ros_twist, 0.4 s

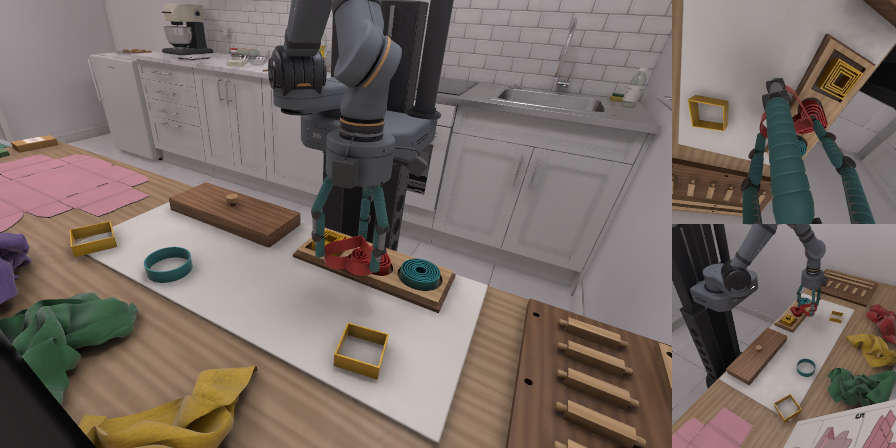R 431 222 88, 1 1 -100, -38 -92 -1, 96. Camera 901 440 437, -76 -41 -50, -49 87 4

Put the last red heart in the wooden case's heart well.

twist: {linear: {x: -0.146, y: 0.022, z: -0.036}, angular: {x: 0.00, y: -0.01, z: -0.28}}
gripper: {position: 0.092}
